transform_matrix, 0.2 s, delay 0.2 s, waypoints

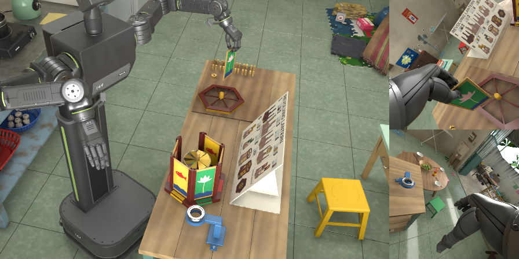R 432 -339 1200, 0 0 -100, 94 -34 0, 81, tips 13 -10 103, 18 89 104, 3 90 105, -11 90 102, -24 88 86. L 315 559 1110, 1 3 -100, -100 -1 -1, 1, tips 13 -33 104, 20 -46 105, 5 -46 105, -9 -35 47, -18 -35 43. Base. Camera 1157 -877 2102, -43 61 -67, 79 62 6
right matrix: 0.339 0.941 -0.004 0.432 0.941 -0.339 0.002 -0.339 0.001 -0.004 -1.000 1.200; gripper: 0.081; thumb: 0.013 -0.010 0.103; index: 0.018 0.089 0.104; middle: 0.003 0.090 0.105; ring: -0.011 0.090 0.102; little: -0.024 0.088 0.086
left matrix: 0.015 -1.000 0.011 0.315 -0.999 -0.014 0.033 0.559 -0.033 -0.012 -0.999 1.110; gripper: 0.001; thumb: 0.013 -0.033 0.104; index: 0.020 -0.046 0.105; middle: 0.005 -0.046 0.105; ring: -0.009 -0.035 0.047; little: -0.018 -0.035 0.043
base: 0.000 0.000 0.000

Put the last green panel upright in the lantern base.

right matrix: 0.339 0.941 -0.004 0.432 0.941 -0.339 0.003 -0.339 0.001 -0.005 -1.000 1.199
left matrix: -0.218 -0.976 0.029 0.365 -0.975 0.219 0.029 0.446 -0.035 -0.022 -0.999 1.140; gripper: 0.000; thumb: 0.014 -0.045 0.100; index: 0.019 -0.041 0.103; middle: 0.005 -0.041 0.102; ring: -0.008 -0.035 0.047; little: -0.018 -0.034 0.044
base: 0.000 0.000 -0.001
